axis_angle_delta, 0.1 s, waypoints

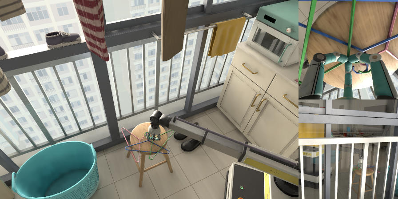R 916 -96 459, 6 6 -100, 96 -26 4, 3, tips 0 -11 132, 8 5 132, -8 4 132. Camera 640 721 1768, 24 -65 -72, -94 -35 0

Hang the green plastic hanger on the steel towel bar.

position: 0.0 0.0 1.2; rotation: -0.37 -0.86 0.34 0.6; gripper: 0.1; thumb: 0.0 1.1 -0.9; index: -1.6 -0.9 -1.5; middle: 1.6 -0.9 -1.5
